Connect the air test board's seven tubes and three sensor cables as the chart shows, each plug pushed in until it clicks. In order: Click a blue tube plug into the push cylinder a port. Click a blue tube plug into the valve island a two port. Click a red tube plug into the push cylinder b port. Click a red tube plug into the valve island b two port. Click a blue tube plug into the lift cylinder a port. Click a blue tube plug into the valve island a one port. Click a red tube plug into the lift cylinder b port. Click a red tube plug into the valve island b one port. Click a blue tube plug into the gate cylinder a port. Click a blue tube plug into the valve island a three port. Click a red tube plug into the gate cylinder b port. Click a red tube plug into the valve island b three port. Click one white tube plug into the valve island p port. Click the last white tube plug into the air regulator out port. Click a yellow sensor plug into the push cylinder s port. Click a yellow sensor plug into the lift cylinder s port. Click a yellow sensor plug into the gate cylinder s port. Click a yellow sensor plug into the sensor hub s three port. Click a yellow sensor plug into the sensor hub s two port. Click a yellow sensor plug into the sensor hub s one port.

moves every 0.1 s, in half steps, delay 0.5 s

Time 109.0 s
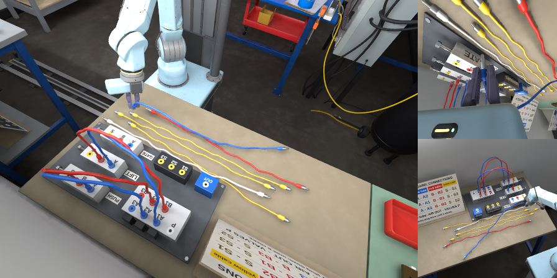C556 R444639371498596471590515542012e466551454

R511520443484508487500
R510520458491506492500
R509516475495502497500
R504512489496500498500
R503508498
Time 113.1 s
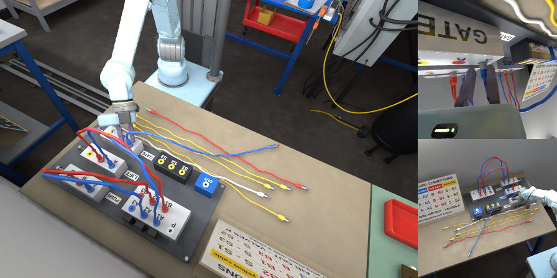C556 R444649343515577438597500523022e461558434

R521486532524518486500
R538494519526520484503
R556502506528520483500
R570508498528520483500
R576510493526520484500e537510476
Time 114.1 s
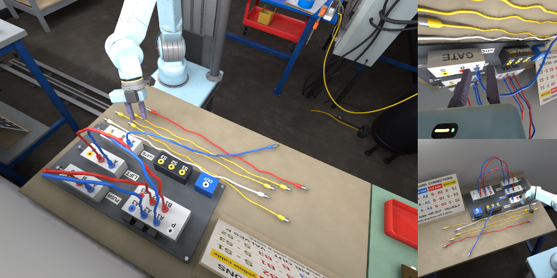C556 R454641360518590460597477494029e467553447

R579508493526520484500
R579508493526520484500
R577508495525520483500
R580510495526520482503e535522470
R580508495526520482503e536524469
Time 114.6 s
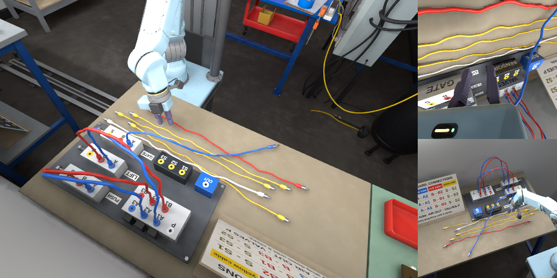C556 R476643358527594478589467468029e476557440

R577508495526520484500
R576506493526520484500
R581508492525520483500
R579508493525520483500
R577506495525520483500
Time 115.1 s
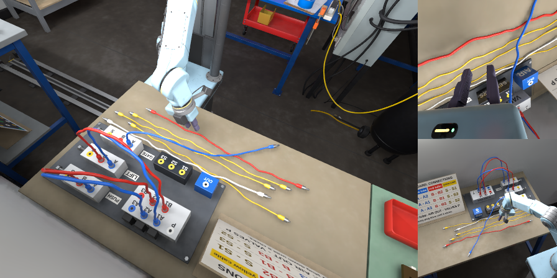C556 R498646356539592495575465443029e485562432

R579506493525520483500
R578506492525520483500
R578506492526520482500
R578506492526520482500e534532478
R578506492526520484500
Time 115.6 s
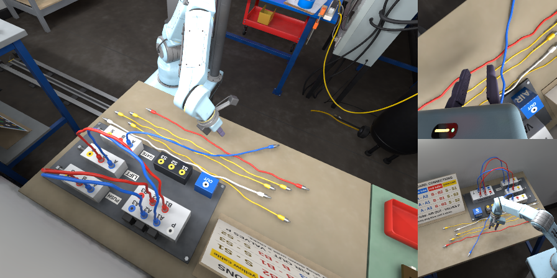C556 R519648354553585508556472422032e493569424

R578508492524520486500
R566512493520518487500
R556516496514514489500
R542518498509508493500
R528518500506504495500
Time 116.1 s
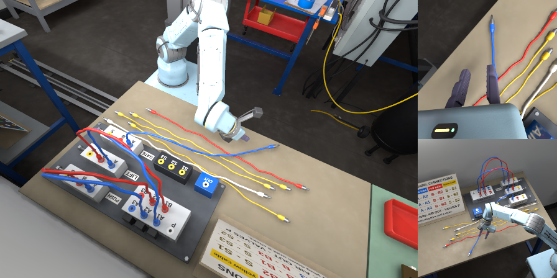C556 R539649352566573515538484409032e501577417

R516516500
R508510501
R503506500
hold
hold
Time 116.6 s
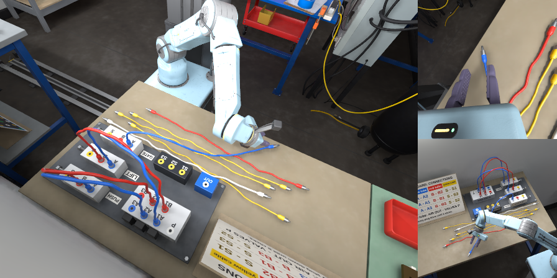C556 R559653350577561517521499402032e508584413

hold
R507506502500500500492
R516514508500498500488
R527526512500496500500
R531532514500494500500
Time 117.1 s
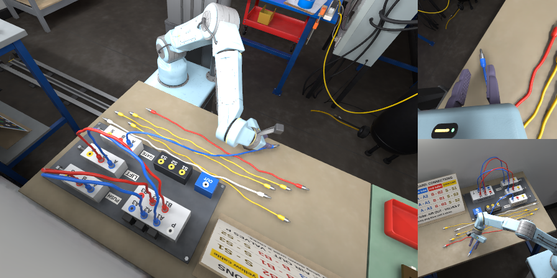C556 R561656350578560517521500402032e509586413

R527532512
R518528506500498500500
R508522504
R504514502
R501506502
R502504499500500500490
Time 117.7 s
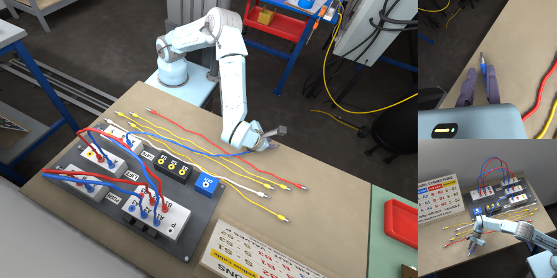C556 R566661353578560519524500403020e512589412

R502504499500500500488
hold
R502504499
hold
hold
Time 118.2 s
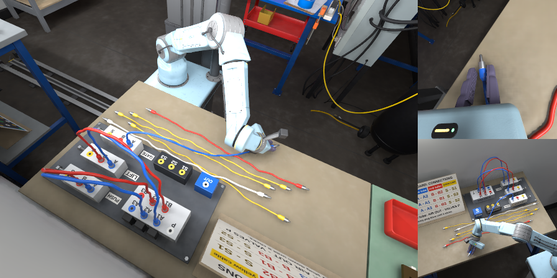C556 R569665354578560520524500403019e514591411

R500498500498500501500
R499490498497498502500
R492472496495496504500
R485456494492494509500e497480518
R468446489487492516500e495474522
R455448482483490521500
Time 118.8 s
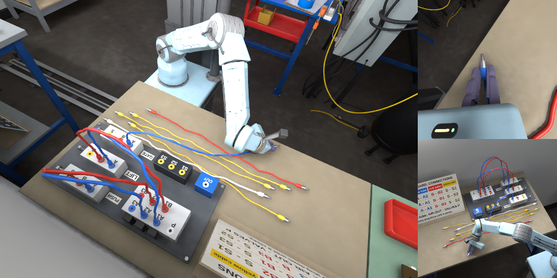C556 R569665354578560520525500403012e514591411

R436450471480488523500
R423458464479486525500
R415464463477484526500
R410468461477484526500
R412470460477486526500
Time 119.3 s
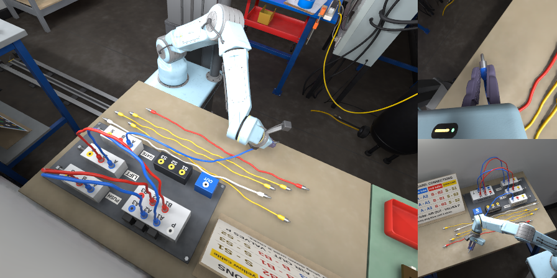C556 R564655352570568518530495405012e513587414

R411476459477486526500
R411478459478486527500
R411478459477486526500
R411480459477486526500
R411482459477486526500e489498496
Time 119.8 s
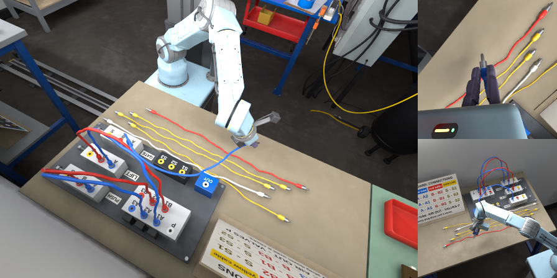C556 R544645343552585512544485411012e506581415

R411486459477486526500
R412488457477486526500
R410488457477486526500
R410490457477486526500
R411492459477486526500
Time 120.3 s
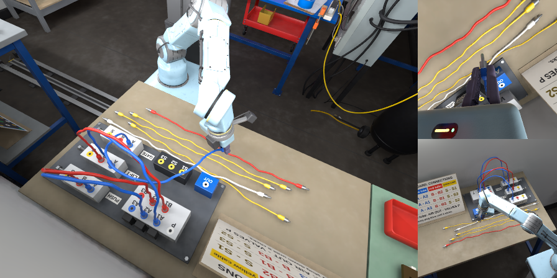C556 R516638331526596496562481424012e500579414

R411496459477486526500
R410498457477486526500
R414498456477486526500
R419504452477486526500
R428510448477488523500
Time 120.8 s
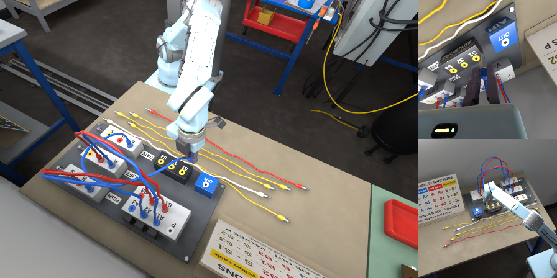C556 R491635320504597478576483437012e495578412

R438516442481490521500
R450520440484490518500
R467524449487492513500
R480522459489494509500e500530474
R493516475494498505500e505522483
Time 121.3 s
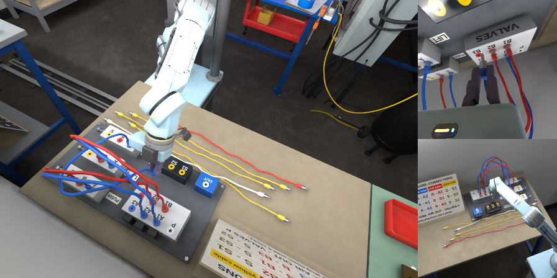C556 R467635307485589458587492452012e490579409

R498514488e503512490
R498506497498500501500
R500504500
R503502500
hold
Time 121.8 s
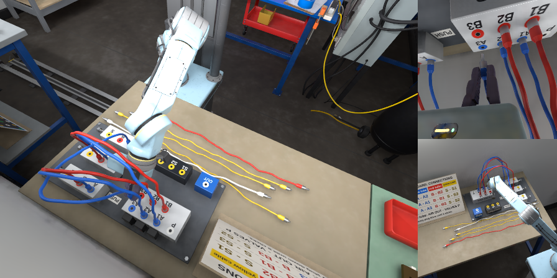C556 R457640294477581446591499459012e487587401

hold
hold
R495504494498500501500
R493508488495500504500
R494510489495500504500
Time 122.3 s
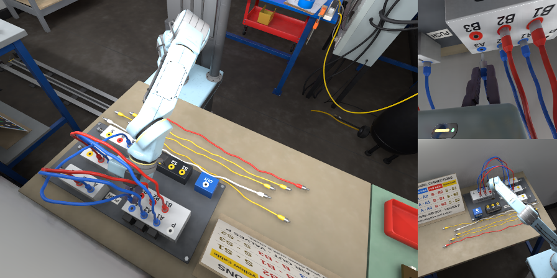C556 R457642293476580445591499459012e487588400

R498508494497500502500
R499510498
R500514500
R500516500
R500518500
R500520500
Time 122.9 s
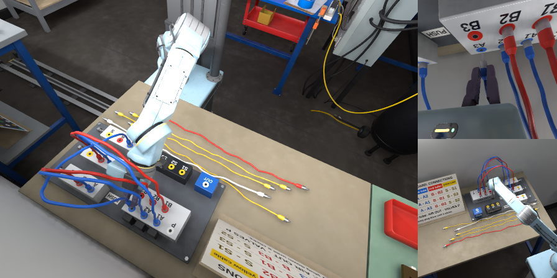C556 R455643291475578443591500459012e487589399

R500524500
R500524500
R500526500
hold
hold
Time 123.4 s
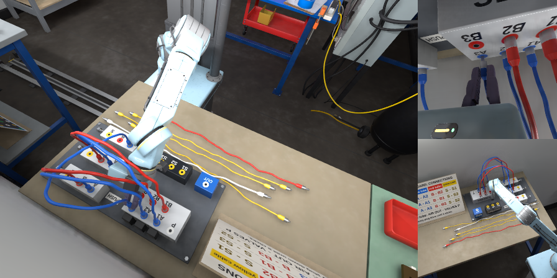C556 R455647291474578443591500459012e488590398

R500516500503500498515
R500508500502500499500
R499500498500500500508
R498488501
hold
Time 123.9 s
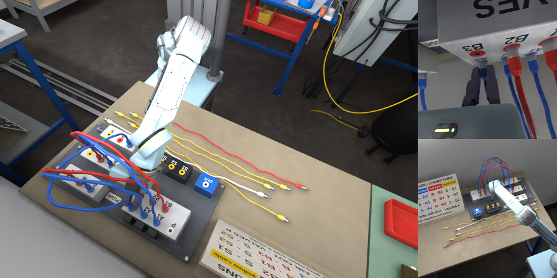C556 R455649291474577442591500460012e488591398

hold
hold
hold
hold
R502498503
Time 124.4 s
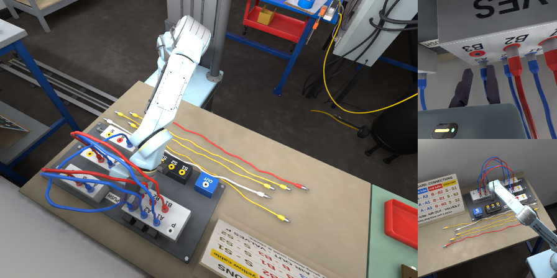C556 R455649291474577442592500460027e488591398

R505494509500500500503
R512486521
R518480532503498500505
R522472544508496504500
R522468554512492506500
R525468564518488506500
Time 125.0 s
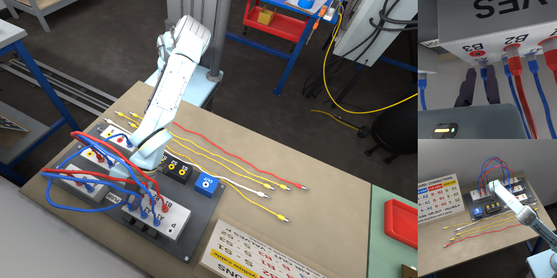C556 R455649291474577442592500460021e488590398

R526472568522484508500
R533480576525482509500
R539486584525484509500
R543488593523484510500
R544494598523484510500e522464567
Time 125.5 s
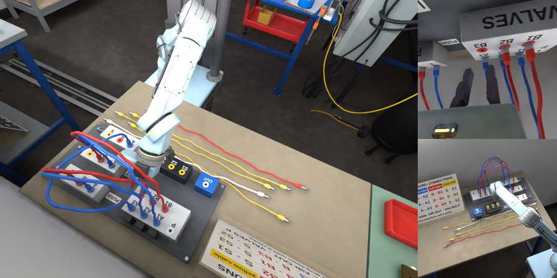C556 R460643301475580445593504463026e492582407

R540498596525484509500
R533500583525484509500
R516504569526482510500
R505510557529480510503
R496514547530480512500
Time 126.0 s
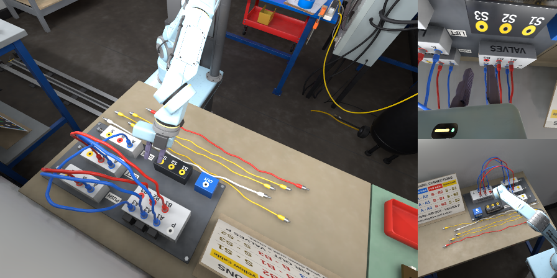C556 R470637323476588459596517480026e495570422

R491514543530480512500
R490514542530480512500
R487514541530480512500
R487514541532480511500
R487512541532480511500
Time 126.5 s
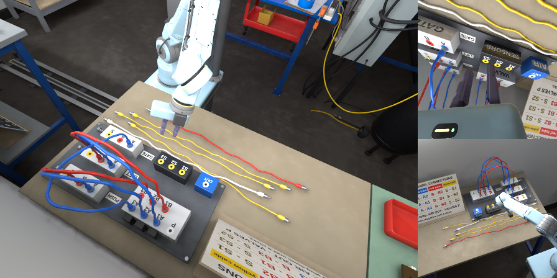C556 R477638345473593476596528502027e496564434

R487512538530478512500
R488512540529478510500
R488512540529480510500
R486512540530480512503
R487512538530478512500
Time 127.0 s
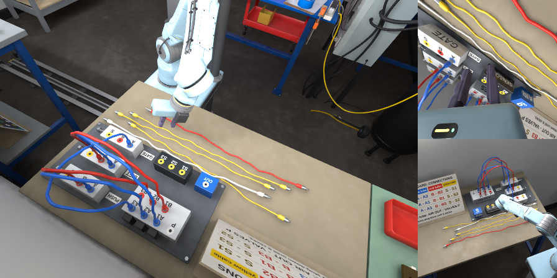C556 R474641357466594498590533529029e495564434

R488512540530478512500e516506500
R488512540530480512500
R487512538530480512500
R484510538529480510500
R487510538529480510500
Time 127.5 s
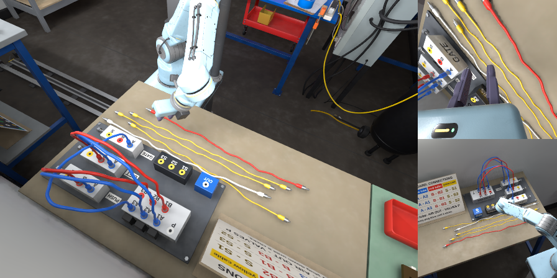C556 R471645368455588515578530555030e496564433

R486510537530480512500
R486510537527480512500
R486514531523482510500
R487518528519486508500
R486522521514490504500
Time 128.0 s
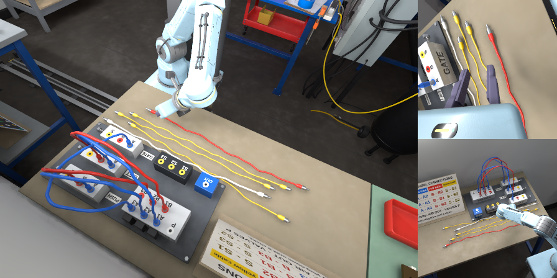C556 R467648379442576529561518577032e499566433

R486520514508494504500
R489516509504498502500
R495512504
R497506502
hold
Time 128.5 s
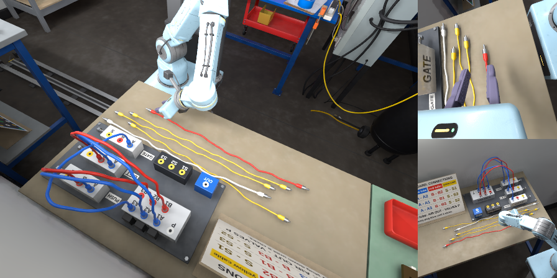C556 R463651388430562534546503589032e502567433

R500500500
hold
R499502498500500500492
R491506502
R482514504500502500489
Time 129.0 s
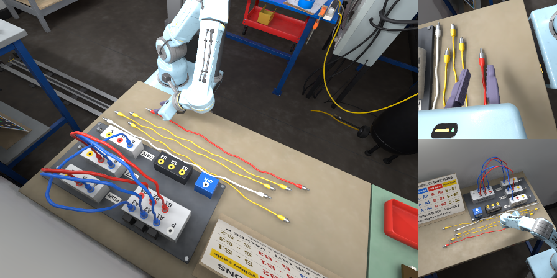C556 R461655390428560535543500590032e503568431

R472524507500504500500
R467530506500504500500
R472532507
R482528504497502500500e509514483
R490522503e508512488
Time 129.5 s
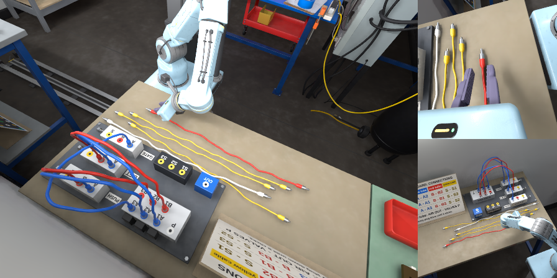C556 R460656391428560535544500590022e503568431

R495514504500500500500
R498506501
hold
R500504500500500500487
hold
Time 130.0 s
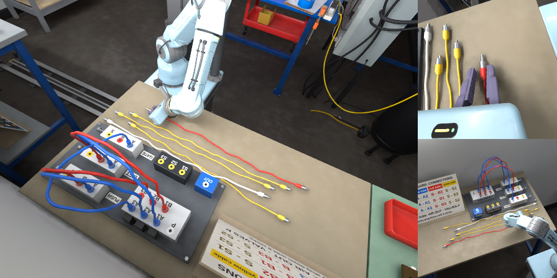C556 R453664392429560537546501589020e503572426

hold
hold
hold
hold
R502496499499500498500
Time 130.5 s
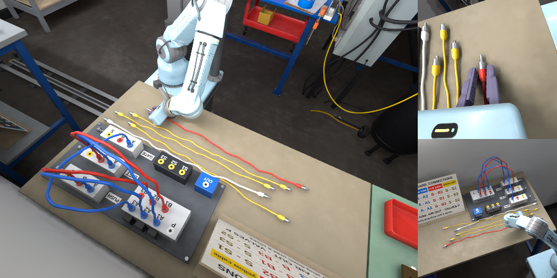C556 R452665393429560537546500589014e503572425

R503488498498500497500
R503472498493502495500
R505460496491506492500
R503454490484510487500
R499456486479512483500
R492464483477512480500
R487474480475514479500
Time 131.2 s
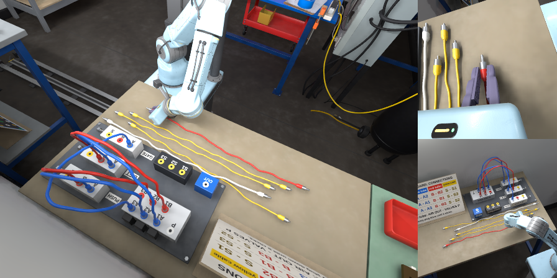C556 R453664392429561537546501589012e503571426

R481482477474516480500
R481486477474514480500
R481486477473514478500
R480484475473514478500
R480484475473514478500
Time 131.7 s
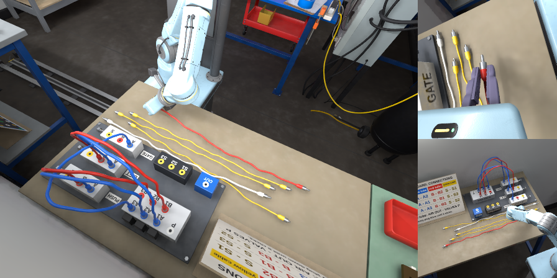C556 R453653390441575531554508584012e492562435

R480486475473514478500
R480484475473514478500
R482484474473514478500
R480484475473514478500
R480484475473516478500
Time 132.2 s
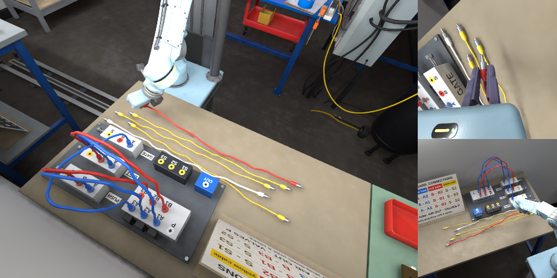C556 R447649383461591517568516572012e481557441

R481482477474516480500
R480482475474514480500
R480482475473514478500
R479482473473514478500
R479482473473514478500
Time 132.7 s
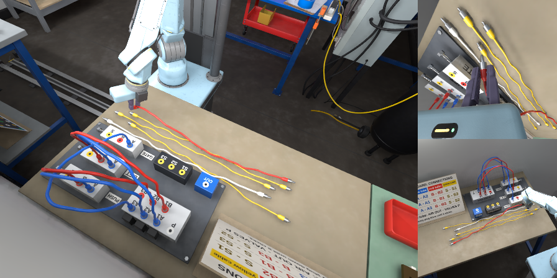C556 R442644376482598496580518557012e472554446

R480482472473514478500
R485488468475514479500
R492494461475514479500
R500504449476512483500e496510470
R505512445480510485500
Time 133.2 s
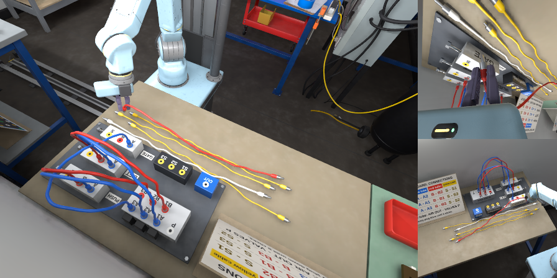C556 R436640369499596472590513541012e466552450

R510518448486508488500
R508520458488506492500
R507516474
R504512489
R502506499499500498500
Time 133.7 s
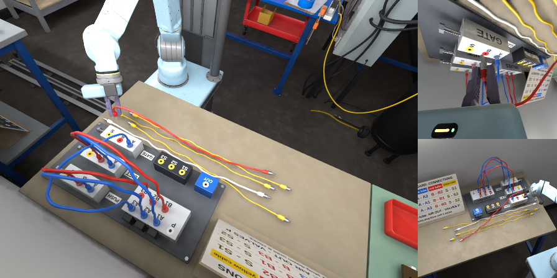C556 R433637359511586449596504527012e462553447

hold
R500502500
hold
hold
hold
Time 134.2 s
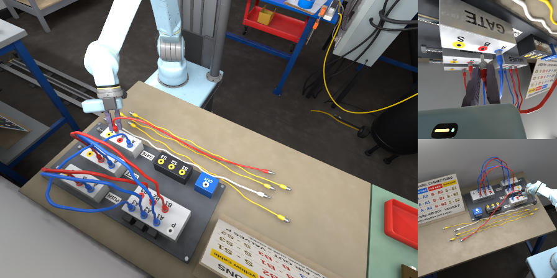C556 R435642349514580442597500522012e461556439

R503504495497500500500
R506506488493500498500
R504508489493500498500
R501510494
R502512499
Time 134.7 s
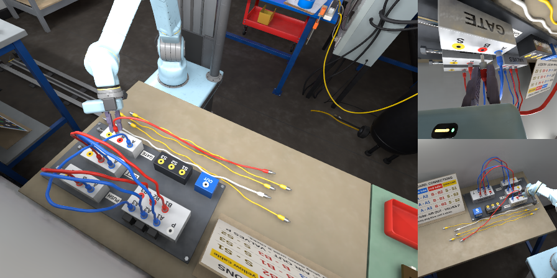C556 R435642349514580442597499522012e461556438

R500512500
R500514500
R500518500
R500522500
R501524502500500500500
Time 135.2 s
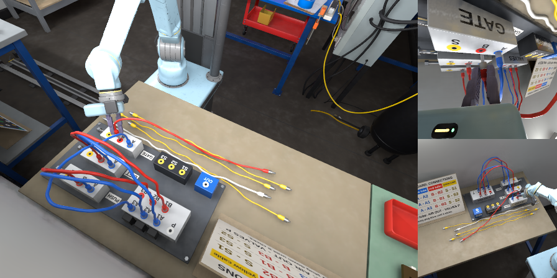C556 R436644347515578439597499523012e460557437

R501522502
R501524502
hold
hold
hold
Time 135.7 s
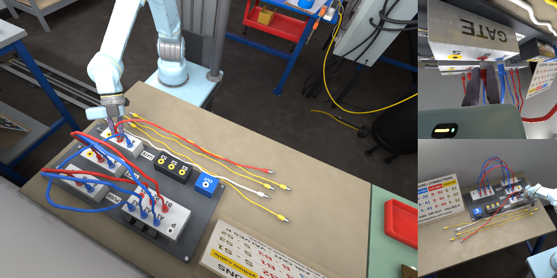C556 R436648347515577438597499522012e459558435

R500508500503500500514
R500502500500500500509
R500498497
R500496500
R501496504
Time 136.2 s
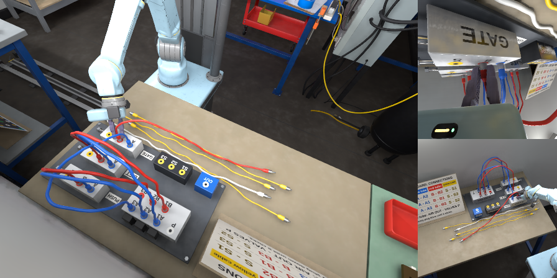C556 R435650347515576437597500522012e458558434

R499494511
R497486522
R493480533502502499504
R490474546505506496500
R489472550508510491500
